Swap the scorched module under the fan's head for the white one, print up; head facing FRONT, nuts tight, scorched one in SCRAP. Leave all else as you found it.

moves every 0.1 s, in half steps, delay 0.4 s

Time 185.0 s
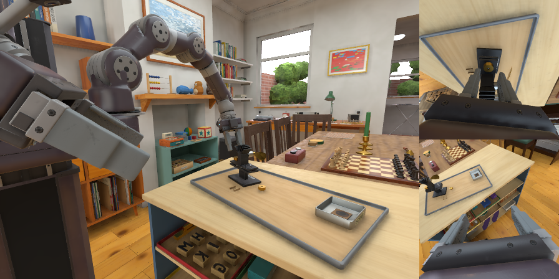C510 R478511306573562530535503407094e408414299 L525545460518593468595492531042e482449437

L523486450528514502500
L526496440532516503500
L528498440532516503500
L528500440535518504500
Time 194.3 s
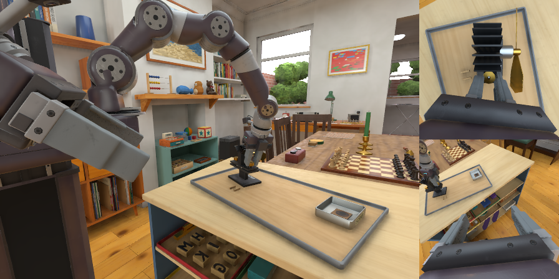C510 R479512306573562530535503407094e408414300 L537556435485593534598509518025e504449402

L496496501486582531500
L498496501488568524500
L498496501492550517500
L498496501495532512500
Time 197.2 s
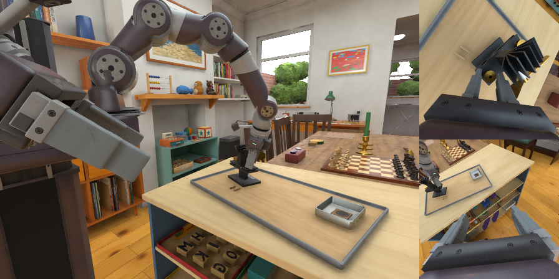C510 R479512306573562530535503407094e408414300 L536556435485593535537473589033e503450401

hold
hold
L498498499500500500497
L498498499500500500496
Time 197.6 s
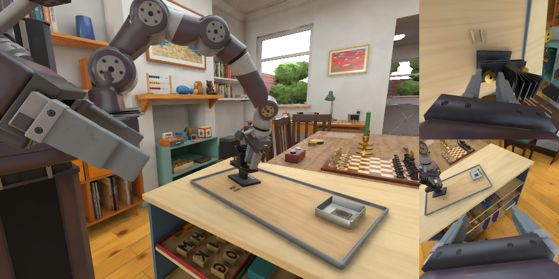C510 R479512306573562530535503407094e408414300 L536556435485593534466462586033e501452401

hold
L498498499500502500497
hold
L498498499498500499497
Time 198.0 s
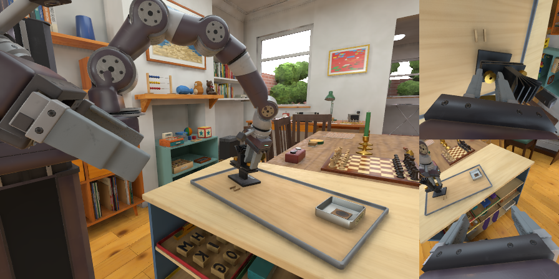C510 R479512306573562530535503407094e408414299 L536556435485593535462462584030e500452401

hold
L498498501500500500500
L498498501499508502500
L498498501492542517500
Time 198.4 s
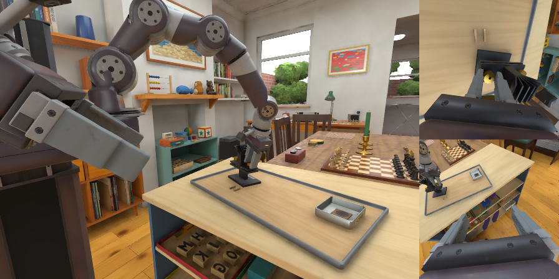C510 R479512306573562530535503407094e408414299 L536556435485593535462462584027e500452401

L498498501486582531500
L498498501483602536496
L498498501483604536508
L498498501482606539500
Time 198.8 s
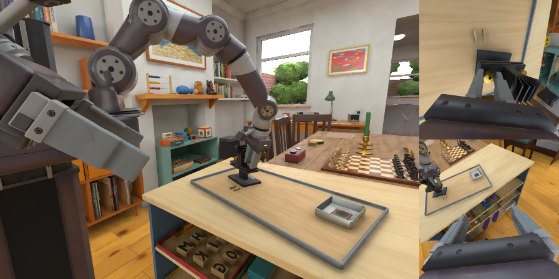C510 R479512306573562530535503407094e408414299 L536556435485593534468463587026e500452401

L498498499482604539500
L498498499482604539500
L498498499484604538500
L498498499484604538500
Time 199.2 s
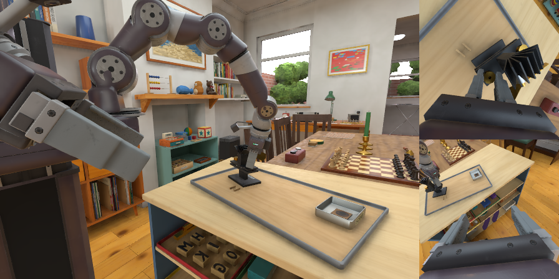C510 R479512306573562530535503407094e408414299 L536556435485593534543475586026e502451401

L496498499482606539508
L496498501482606539508
L496498501482604539500
L498498501484604538508
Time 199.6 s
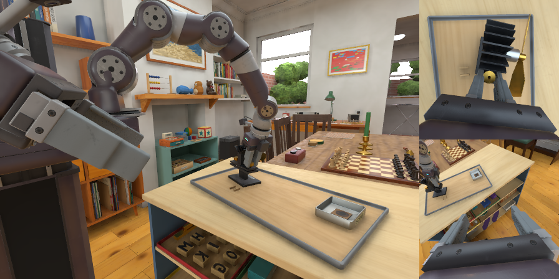C510 R479512306573562530535503407094e408414299 L536556435485593534595504531025e503449402

L498498501483600536500
L498498501488580531500
L498498501492556521500
L498498501495532512500
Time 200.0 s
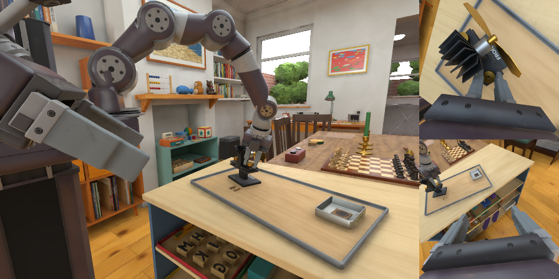C510 R479512306573562530535503407094e408414299 L536556435485593534584530455027e505448402

L498498501497518505510
L498498499499508502507
hold
hold
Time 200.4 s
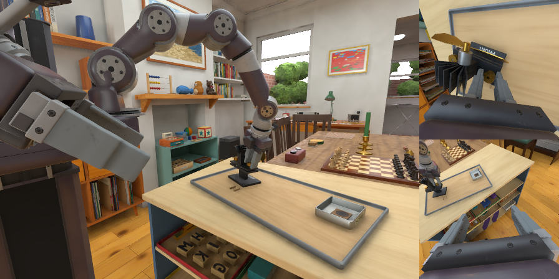C510 R479512306573562530535503407094e408414299 L536557435485593535543538418026e506448402

hold
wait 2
L498496501506460484500
L498498501514418469500
L498498501517402464500
